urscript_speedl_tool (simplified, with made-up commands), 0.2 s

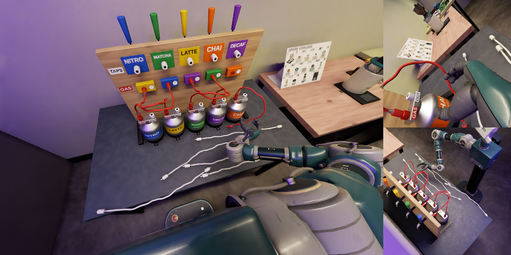R 298 540 405, 4 15 99, 98 19 -7, 60, tips 15 9 125, 24 85 126, 6 85 126, -10 40 66, -21 39 60. Base. Head -16 56. Camera 719, 0 83 56, 100 0 0

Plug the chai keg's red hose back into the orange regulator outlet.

speedl(in_tool([0.017, 0.115, -0.013, 0.00, 0.00, 0.00]), a=5)
rq_move(92)
set_thumb([0.000, 0.000, 0.000])
set_index([0.000, 0.000, 0.000])
set_middle([0.000, 0.000, 0.000])
set_ring([0.000, 0.000, 0.000])
set_little([0.000, 0.000, 0.000])
set_base([0.000, 0.000, 0.00])
set_head([0.00, 0.00])
